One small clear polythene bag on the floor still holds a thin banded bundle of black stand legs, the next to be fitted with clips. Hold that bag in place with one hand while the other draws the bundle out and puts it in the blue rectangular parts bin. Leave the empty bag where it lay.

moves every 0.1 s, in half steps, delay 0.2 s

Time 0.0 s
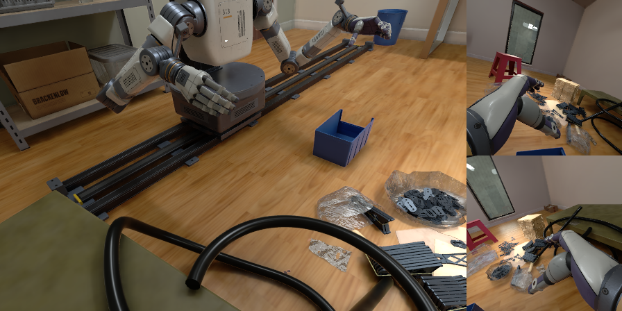C536 R489568405584555503517479404096t515488623i521606624m504606625r487607622l472604602e384589468 L616562509473542413421542545096t515512623i521394624m504394625r487393622l472396602e564610601

hold
B500496495
B500487483
B500474467
B501461451
B503451439
B505445432
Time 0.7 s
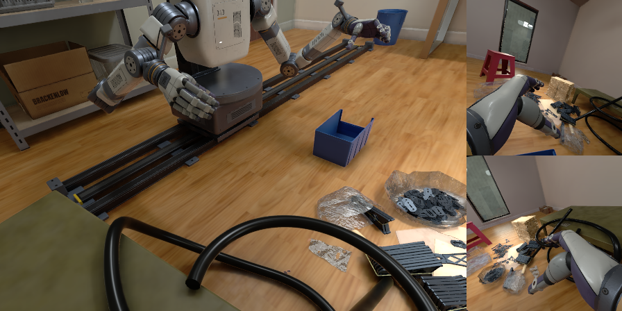C536 R464568395583555493506478403096t515488623i521606624m504606625r487607622l472604602e371589469 L601562484463541417426542553096t515512623i521394624m504394625r487393622l472396602e561610586

B508444430
B511447432
B512453439
B511463451
B509475465
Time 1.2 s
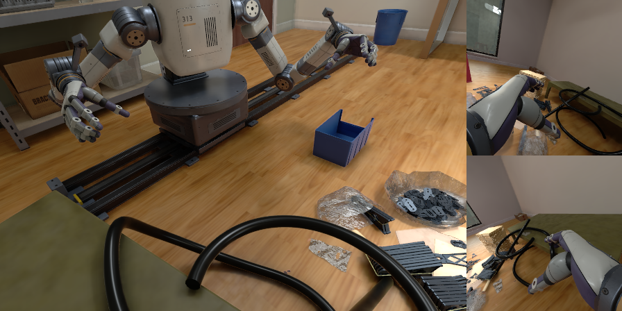C536 R408568378579555473483479404096t515488623i521606624m504606625r487607622l472604602e335589473 L563562431444542428441542569096t515512623i521394624m504394625r487393622l472396602e548610539

B505488482
hold
hold
hold
hold
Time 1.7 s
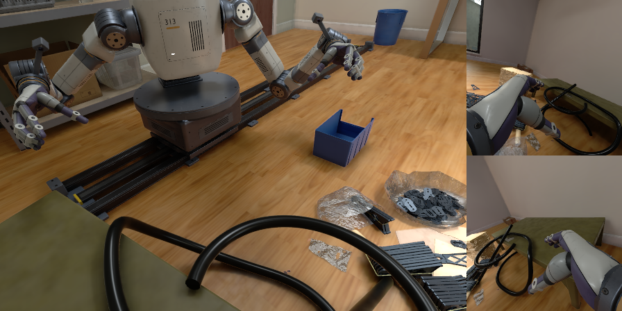C536 R398568376578555470478478405096t515488623i521606624m504606625r487607622l472604602e326589475 L555562422441542431445542572096t515512623i521394624m504394625r487393622l472396602e544610527

hold
Rt501500500i500501500
Rt520512503i501507497m500504500r500501500
Rt550542495i502517492m500514497r499509497l499502499
Rt559572477i504532479m500534488r498516493l495508495
Rt535589458i505530478m500534485r496530483l491514489
Rt495579455m501529482l490515486
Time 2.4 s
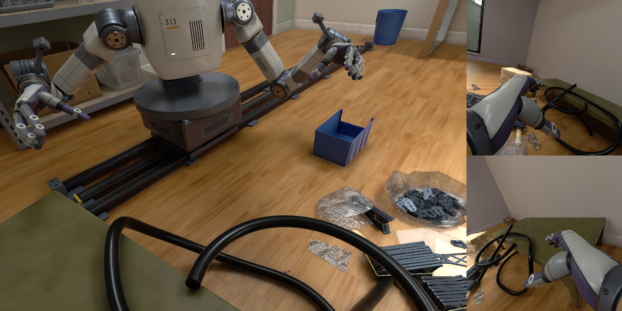C536 R398568376578555470478478405090t550510624i522615620m504615624r487612620l471605602e326589475 L555562422441542431445542572096t515512623i521394624m504394625r487393622l472396602e544610527

Rt479549470i502509491r497520484l493510490
Rt481523486i501505494m500509491r498510490l497505494
Rl498503496
Rt496503499i500504496
Lr500503501
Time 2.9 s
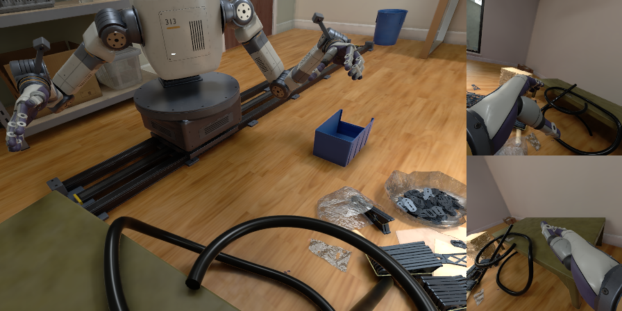C536 R398568376578555470478478405028t558603575i526639603m504653603r482645598l461620589e326589475 L555562422441542431445542572096t515512623i521394624m504394625r487393622l472396602e544610527

Ri500503496 Li501500500m501500500r500525500l501510505
Ri500501499 Li502500500m502500500r501555484l504540505
Rt501500500i500500499 Lr502560458l507562484
Ri500500499 Li502500500r502539446l506553458
Rl500503497 Lr502514461l503526456
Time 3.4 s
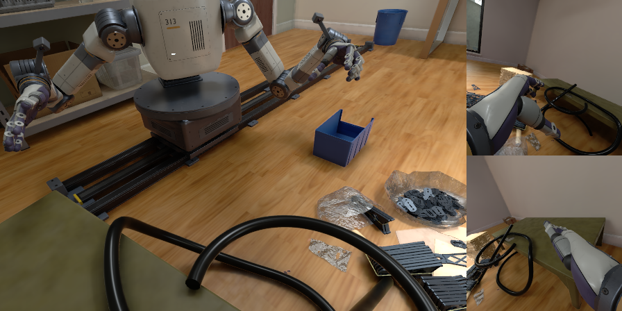C536 R398568376578555470478478405028t556604574i526641601m504653602r482645598l461620589e326589475 L555562422441542431445542572096t515512623i522395624m505394625r488434615l474421610e544610527

Rt498500500i501504495
Lr500500495l500499490
R506502501t499500500l499502497 L502502500500498500500t500494501i500509501m500507500l501499495
R525510501497494505500l499502497 L507512496502494502500t500488501i500515501m500512500
R549520499494488510500i500503496l500501498 L512524491505488503500t500487501i500514500m500512500
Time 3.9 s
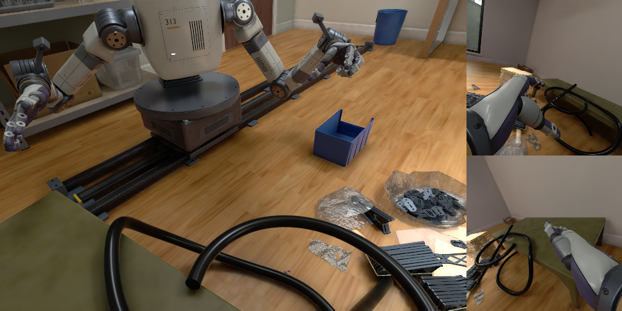C536 R398568376578555470478478405028t555604574i527640601m504653602r482645598l460623586e327589475 L555562422441542430444542572096t515511623i524397625m506395625r490460566l479461561e543610527

R574530500492484512500l500499501 L517534486507482505500t500487500i500511500m500512500
R591538502491480514500 L521542483510478506500t500488500i500512500m500512500
R602544506489478517500l500499501 L527548482512474506500t500487500i500513500m500512500
R604548507487476517500 L528552479512472506500t500488500i500506500m500512500
R607552509487474517500 L530554477512470508500t500496500i500505500m500505500
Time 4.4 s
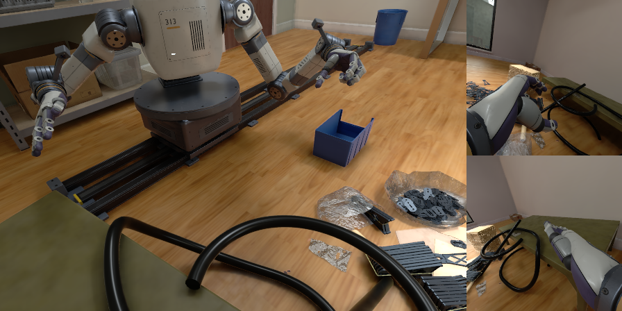C536 R416576376575561477494471405028t555604574i526641601m504653602r482645598l460623585e327588465 L560571418451544425433535565058t515491624i524419625m506415625r490460566l479461560e539612527

R603554512488474519500 L530554477512472508500t500497500i500502500m500505500
R604556513488476519500e549530446 L530556479512470508500t500501500i500501500m500501500
R602556516490476519500e561538451 L528556477512470506500t500493499i500503499m500504499r500500499l500500499
R602560516489476517500e566540454 L528556477512470508500t499500500i500501500m501500500r500500501
R601560518488474519500e564536459 L530554477514470507500t500493499i500504499m500504499r500500499
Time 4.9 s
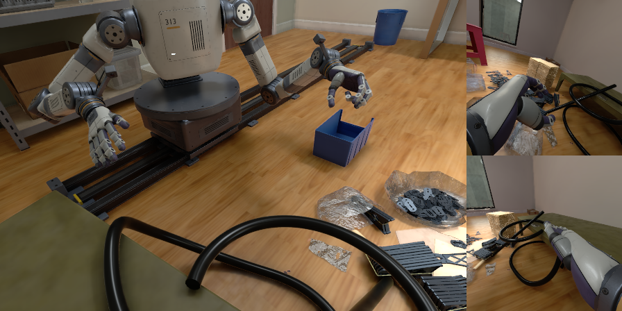C536 R441589380569571485519462409028t555604574i526641601m504653602r482645598l460623585e337593451 L568584413467549420417525549046t515484624i524424625m506423625r490460566l479461560e530616522

R599562521488474519500 L530554477514470507500t500501500i500499500m500500501r500500501e467508464
R599562523488474519500 L529552475512472506500e485502477
R597564523487476517500 L530556477512472506500l500500501e502498489
R596564523487476517500 L530556477512470508500e512494491
R594564526487476517500 L530554477512470508500e506494482
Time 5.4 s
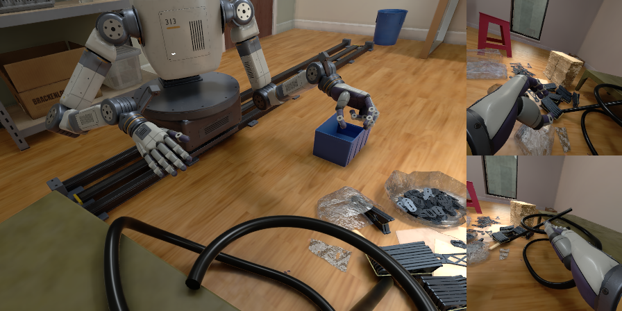C536 R465605385559580492544459420028t555604574i526641601m504653602r482645598l460623585e354601442 L576598407483557419406515530043t515482624i524424625m506424626r490460566l479461559e524618515

R594566528488474519500 L529554475512470508500e504494472
R594566528488474519500 L529554475514470507500e510490471
R592566526490476519500 L530554477514472507500e514488472
R593566528489476517500 L530552477512472506500e513486468
R593568528487476517500 L530554477512472506500e512484464
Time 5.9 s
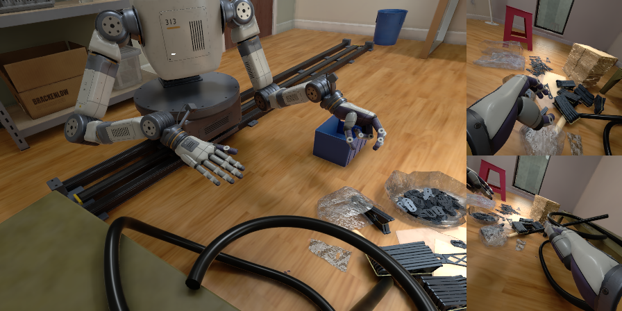C536 R488621391547588495566461436028t555604574i526641601m504653602r482645598l460623585e372605435 L583612401499565424400507507044t515483624i524424625m506424626r490460566l478461560e527616509

R594566528487476517500 L529552475512472506500e509484457
R592564526487476517500e582482463 L528548477512474506500e511482457
R588560525489476517500e579466451 L524544480510476506500e512480460
R581554523489478517500e577458452 L523540483510478506500e512478462
R572548521491482514500e577460460 L521536483510480506500e514478464
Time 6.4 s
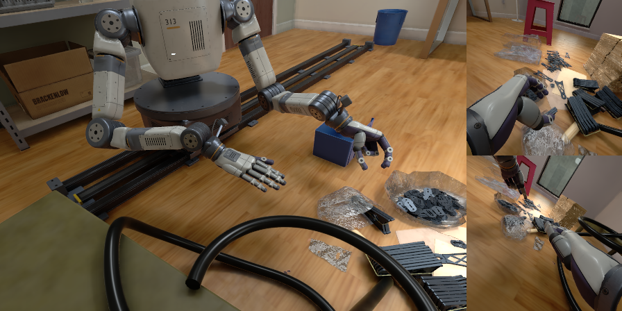C536 R508636397536593494582466454028t555604574i526641601m504653602r482645598l460623585e392603428 L590623396511571430401503487044t515483624i524424625m506424626r490460566l478461560e530612500

R565544516492484512500e573464471 L517534484507482505500e517478467
R556536512494486510500e567466479 L518528488507484503500
R545528510494488508500e558470485 L514524491505486503500
R526516506e535480490 L506514492
R511506502e513492495
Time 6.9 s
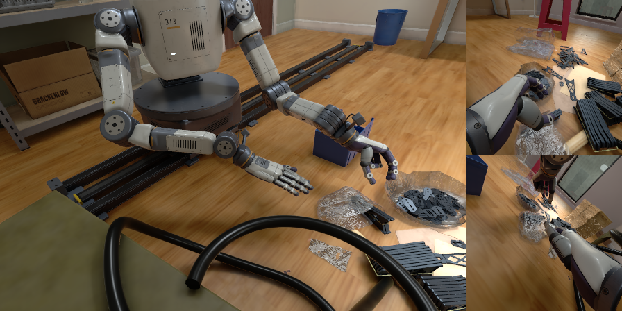C536 R524647401526596493591473469028t555604574i526641601m504653602r482645598l460623585e410594420 L595632393519576438404500471044t515483624i524424625m506424626r490460566l478461560e532606492

R502500500500500500500e502500500
hold
hold
hold
hold
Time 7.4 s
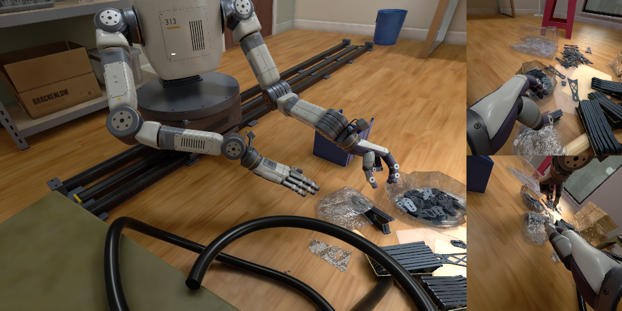C536 R527649402525597492592474471028t555604574i526641600m504653602r482645598l460623585e411593420 L596633392520576438405500469044t515483624i524424625m506424626r490460566l478461560e532606491

hold
R500502502 L502500502
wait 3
L500502500
R500510500e500510498 L500512500e502510500
R500524500e500524498 L500524500e502524500
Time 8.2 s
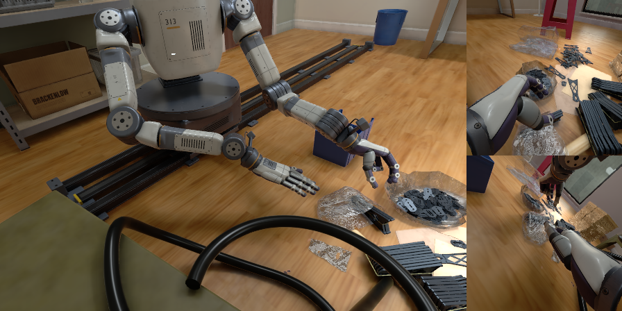C536 R527649402525597492592474471028t555604574i526641600m504653602r482645598l460623585e411593420 L596633392520576438405500469044t515483624i524424625m506424626r490460566l478461560e532606491

R500534500e500534498 L500534500e502534500
R500526500i500499500e500528500 L500526500e500528500
hold
hold
Ri501505494
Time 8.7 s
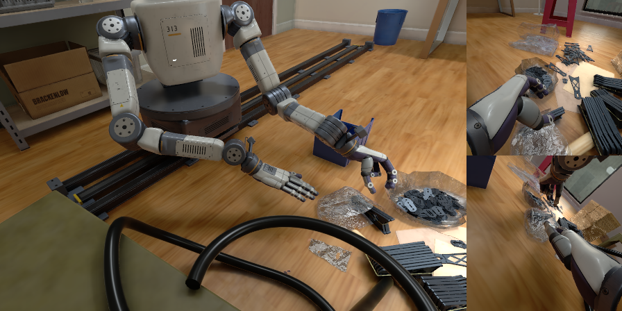C536 R527654402525597492592474471027t555604574i526638603m504653602r482645598l460623585e411599420 L596639392520576438405500469044t515483624i524424625m506424626r490460566l478461560e532612491

hold
hold
R515512513i500504495e517498504 L502508489e510490491
R530522526e535500509 L505518476e519480483
R545532537502502500500e548508524 L509526467e516474470
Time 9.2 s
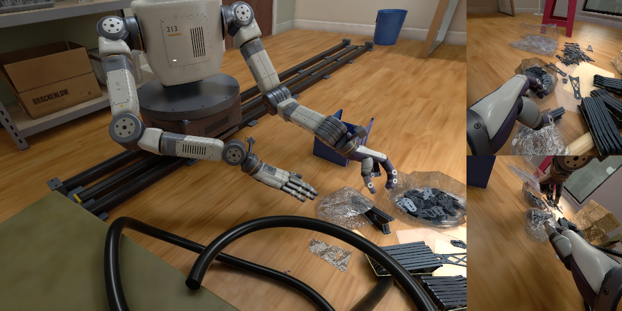C536 R528656404525597492592474471028t555604574i527641601m504653602r482645598l460623585e412599420 L596639391520576439405500469044t515483624i524424625m506424626r490460566l478461560e533611491

R548538538 L508528463502500500500e506474462
R543548535 L507532466
R535556529 L507536470
R520560518e539510534 L507538476500498500500
R510562510e532504525 L504538481
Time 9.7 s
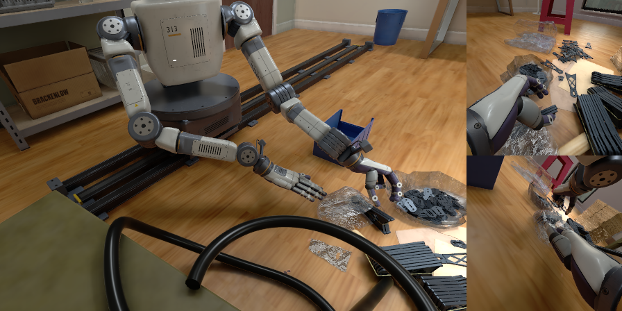C536 R538665411525597492592474470028t555604574i526641601m504653602r482645598l460623585e424602428 L598646384520577439405500469044t515483624i524424625m506424626r490460566l478461560e534605483

R502556502e527502521 L501536487
R500550500e523506521 L501536494
R500542500e521506522 L501532496
R500538500 L500530500
R500530500i500500499 L500526502
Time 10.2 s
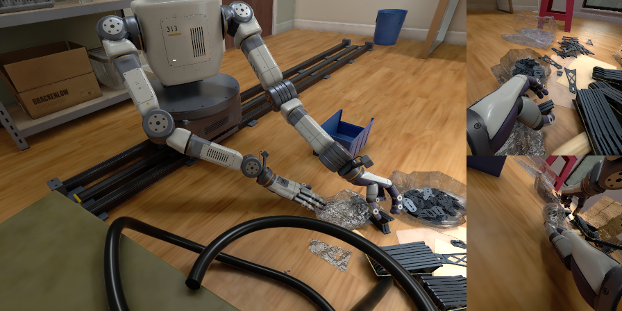C536 R539679412525597492592474470029t555604574i526641600m504654601r482645597l460623585e431603434 L598656381520577439405500468044t515483624i524424625m506424626r490460566l478461560e533600476

R498524500i501500499 L500524502
R496520499i501500499m501498502r500499501 L500520500
R494516501501502506500i501500499 L500516500
Ri501500498m501497504r500498502
R494512501i501500498m500496505 L500506500
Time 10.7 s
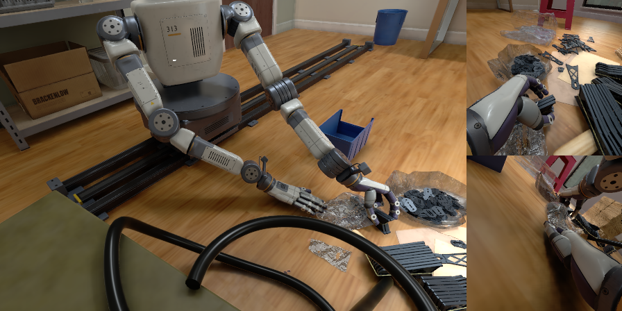C536 R540681412528596492591471470031t555604574i527644596m505656599r482646596l460623585e433604437 L599660381521577439405500468044t515483624i524424625m506424626r490460566l478461560e532598473

Ri501500497r500497502
Ri501500496m500495506r500497503
Ri500501496m500494507 Ll501500499
Ri500500499m499493508r500496504
Ri500502499m499492509r500496505
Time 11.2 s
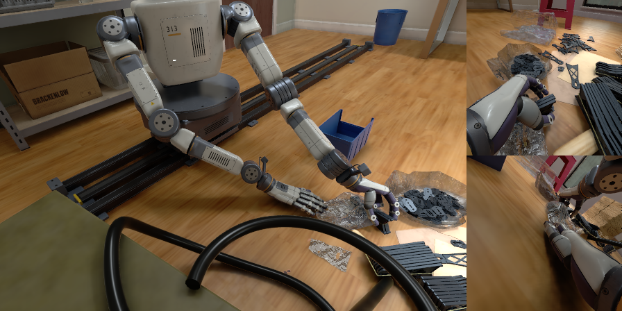C536 R540682412527596491591471470032t555604574i528645592m505657598r483646595l460623585e433604437 L599660381521577439405501468044t515483624i524424625m506424626r490460566l479461560e532597473

Ri500501501m499492510r500496505
Ri500500502m499491510r500496505 Lt500496500i500504500m500506499
Ri499497504m499491510 L500504500t500495500
Ri499497505m499493508r500495505 Lm500506500
Rm499491510 Lt500496500i500504500m500505500
Rm499490511r500496505 Lm500505500
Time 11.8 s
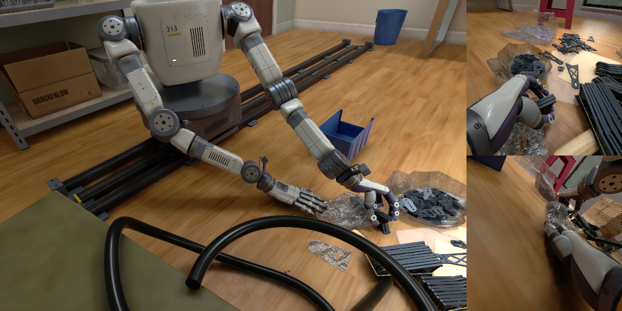C536 R540681412528596491591471470031t555604574i527645595m505656599r482645597l460623585e433604437 L599660381521577440405500468035t515479624i524428625m506429625r490460566l479461559e533597473

Ri500499500 Lt500497501i500503501m500505500l500500501
Ri500500499m499489511 Lt500497501i500503501m500505500
Rm499490510 Lt500496500i500504500m500505500
Rm499490510 Lt500494500i500506500m500506500
Rm499490510 Lt500494500i500506500m500506500
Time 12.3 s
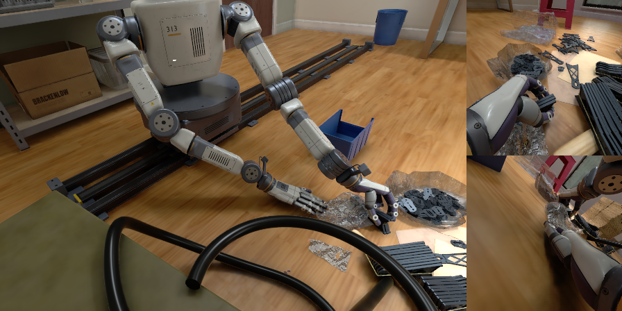C536 R540681412528596491591471470030t555604574i527644597m504654601r482645598l460623585e433604437 L599660381521577440405500468026t515475625i524432626m506436626r490460566l479461560e532597473

Rm499489510 Lt500498500i500505500m500501500
Ri501501497 Lt500500499i500506500
Ri501501496m500489511r501497503 Lt500493498i500503499m500504498
Ri501502495m500489511 Lt501481495i499508497m500510496r500500498l500500498
Ri500502495 Lt503470490i497513495m499515494r500500497
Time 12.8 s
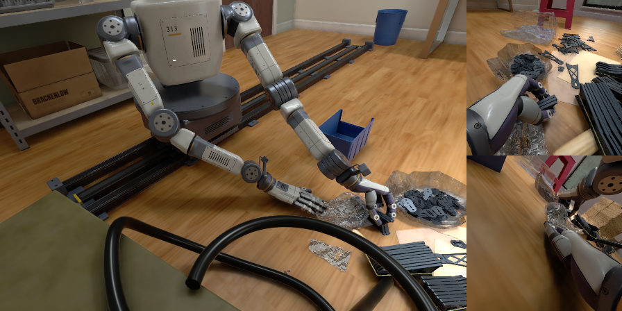C536 R540681412528596491591470470030t555604574i527644596m504654601r482644598l460623585e433604437 L599660381521577439405500468019t515473625i524439626m506439626r490460566l479461560e532597473

Ri500500501m500488512 Lt503466487i497515494m499516492l501500497
Ri500500502 Lr500500497l501499497
Ri500498503 L500498500494500499500r500500497
Ri499498502m500488513 L500492498489500496500t503467486i498516494m499516492r500500497l501500498
L502482498482500494500m499517492r500500497l500500498
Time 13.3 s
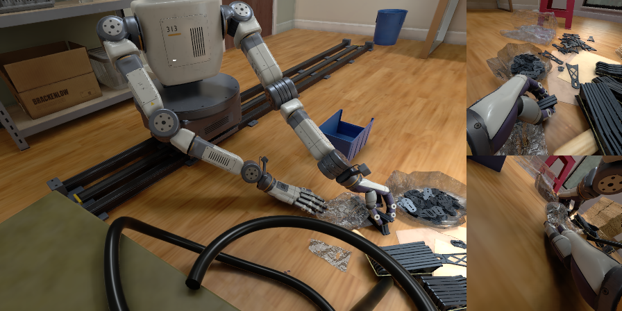C536 R540681412528596491591471470031t555604574i527645595m504654601r482645598l460623585e433604437 L599660381521577439405500468016t515470625i524439625m506440626r490460563l479460556e532598474

Ri500500501 L503474493475500491500
L503470493472500492500r500499497l500500498
L503466487471500490500
Rm499487512r500498503 L505458485471500490500r500499498l500499498
L506454480473500490500
